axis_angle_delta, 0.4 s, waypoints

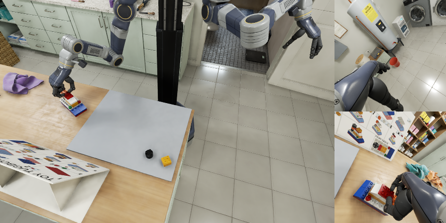R 393 -478 75, 4 -3 -100, 79 -61 5, 8, tips 18 30 106, 18 62 108, 6 44 67, -10 41 60, -21 40 54. L 241 590 260, 0 0 -100, -62 -78 -1, 96, tips 15 12 123, 21 -106 124, 4 -106 125, -13 -107 122, -28 -104 102. Base. Camera 1008 10 702, -65 0 -76, -3 100 2

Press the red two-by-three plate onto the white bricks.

right position: 0.0 0.2 -1.8; rotation: 0.52 0.82 0.21 0.5; gripper: 0.0; thumb: 0.0 0.2 -0.1; index: 0.0 -0.5 -0.1; middle: 0.0 0.0 -0.1; ring: 0.0 0.1 -0.1; little: 0.0 0.0 -0.1
left position: 0.0 0.1 0.0
